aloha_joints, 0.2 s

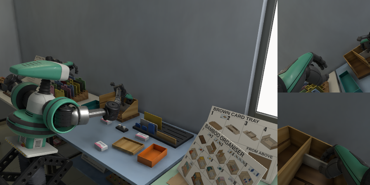R joints 96 16 -73 62 53 -61 57, 753 -17 851, 7 27 -96, 100 -8 5, 17, tips 15 31 124, 23 63 125, 6 63 125, -10 40 64, -22 40 57. L joints 121 86 -64 135 69 -74 51, 496 269 1097, 49 0 -87, -87 0 -49, 19, tips 15 -30 125, 23 -63 126, 7 -64 125, -10 -41 65, -22 -39 60. Torso joints 131. Base. Camera -561 -1324 1605, 71 62 -33, 67 -75 1
[2.109, 1.503, -1.122, 2.361, 1.199, -1.300, 0.893, 0.20, 0.015, -0.030, 0.125, 0.023, -0.063, 0.126, 0.007, -0.064, 0.125, -0.010, -0.041, 0.065, -0.022, -0.039, 0.060, 1.676, 0.284, -1.265, 1.075, 0.916, -1.058, 0.993, 0.18, 0.015, 0.031, 0.124, 0.023, 0.063, 0.125, 0.006, 0.063, 0.125, -0.010, 0.040, 0.064, -0.022, 0.040, 0.057, 0.131, 0.000, 0.000, 0.000]

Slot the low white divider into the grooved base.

[2.109, 1.503, -1.122, 2.361, 1.199, -1.300, 0.893, 0.20, 0.015, -0.030, 0.125, 0.023, -0.064, 0.125, 0.007, -0.064, 0.125, -0.010, -0.041, 0.066, -0.022, -0.039, 0.060, 1.676, 0.284, -1.266, 1.075, 0.916, -1.058, 0.993, 0.19, 0.015, 0.031, 0.124, 0.023, 0.063, 0.125, 0.006, 0.063, 0.125, -0.010, 0.040, 0.066, -0.021, 0.040, 0.059, 0.131, 0.000, 0.000, 0.000]
